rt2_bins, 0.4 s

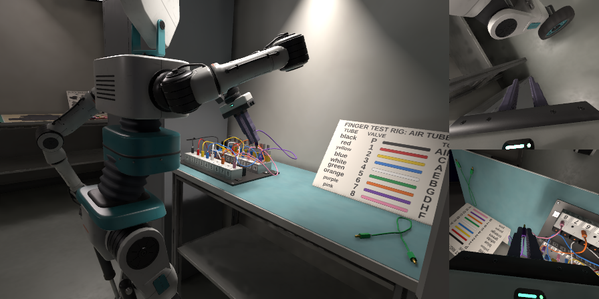R 412 -169 1036, 38 -35 -86, -11 90 -42, 12. L 63 372 513, 49 -19 -85, -77 36 -52, 30. Base. Camera -325 -834 1207, 65 73 -21, 75 -65 5

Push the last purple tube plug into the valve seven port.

0 111 175 131 162 94 94 255 128 128 128 128 128 128 196 128 128 128
